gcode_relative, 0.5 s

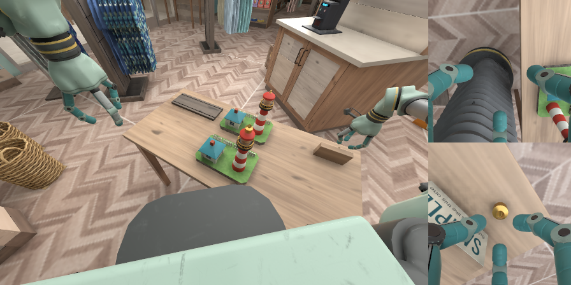R 403 -693 813, 0 1 -100, -29 -96 -1, 35, tips 0 -25 146, 22 13 147, -22 13 146. L 444 221 1078, 0 1 -100, 96 -27 0, 68, tips 0 42 147, 37 -21 147, -37 -21 147. Base. Camera 99 -15 1340, 61 -10 -79, -17 -99 0

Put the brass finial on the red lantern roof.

T1 G91 G1 X-0.2 Y-1.0 Z-3.6 A0.0 B0.0 C0.0 S34.6
T2 G91 G1 X0.0 Y0.0 Z0.0 A0.0 B0.0 C0.0 S68.1
